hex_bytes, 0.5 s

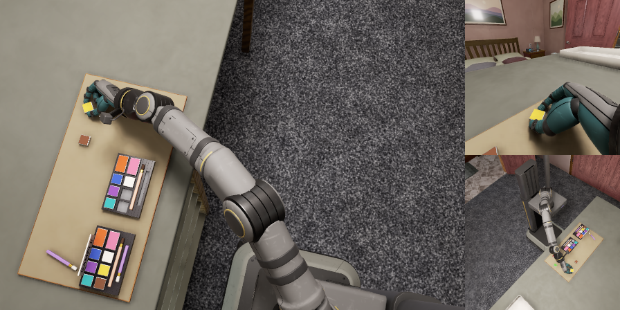R -327 1027 377, -69 68 -26, -35 0 94, 10, tips 13 23 105, 13 56 105, 6 36 62. Base. Camera 1048, 1 97 25, 100 -1 0

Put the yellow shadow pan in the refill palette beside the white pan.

8D862F6FB6FA7D28B9FFF80E8337F180C7D87F08018017CC800800800
